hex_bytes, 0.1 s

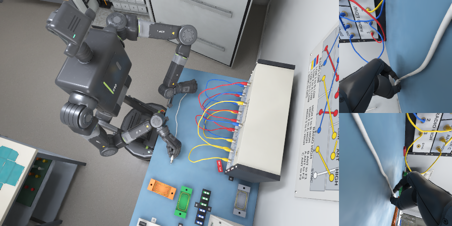R -117 1138 161, -19 64 -74, 96 -5 -29, 2, tips 14 35 124, 16 59 125, 7 44 67, -10 41 60, -22 40 54. L 11 1138 591, 26 64 72, -95 5 29, 3, tips 14 -33 124, 16 -58 125, 7 -44 63, -10 -42 57, -22 -42 51. Base. Camera 1150, -11 93 34, 99 12 0

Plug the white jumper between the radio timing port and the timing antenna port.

7FD8017FE800800800FFF80E8197F87FD7E67F88018017EF7F48117F07FE80D7F2800800800800800800FFF800800800800800800800800800800800800800800800800800800
